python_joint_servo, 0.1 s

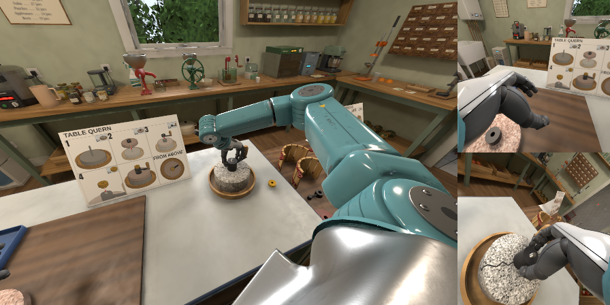R joints 104 52 -114 100 69 -101 141, 473 -393 125, 0 0 -100, -5 -100 0, 49, tips 15 15 124, 24 78 125, 6 79 125. L joints 76 73 -79 123 -128 41 -88, 504 221 196, 16 -62 -77, -97 -25 0, 57, tips 15 -11 125, 24 -83 126, 6 -84 125. Torso joints 348. Base. Head -42 38. Camera 119 -57 556, 59 -52 -62, -67 -75 0
right.servo_j([1.809, 0.904, -1.989, 1.744, 1.199, -1.762, 2.469])
right.gripper.move(0.049)
right.move_thumb(0.015, 0.015, 0.124)
right.move_index(0.024, 0.078, 0.125)
right.move_middle(0.006, 0.079, 0.125)
left.servo_j([1.333, 1.267, -1.375, 2.141, -2.229, 0.718, -1.531])
left.gripper.move(0.057)
left.move_thumb(0.015, -0.011, 0.125)
left.move_index(0.024, -0.083, 0.126)
left.move_middle(0.006, -0.084, 0.125)
torso.move(0.348)
base.move(0.000, 0.000, 0.000)
head.move(-0.729, 0.669)

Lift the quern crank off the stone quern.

right.gripper.move(0.041)
right.move_thumb(0.015, 0.018, 0.124)
right.move_index(0.024, 0.073, 0.125)
right.move_middle(0.006, 0.074, 0.125)
left.gripper.move(0.058)
left.move_thumb(0.015, -0.010, 0.125)
head.move(-0.726, 0.669)
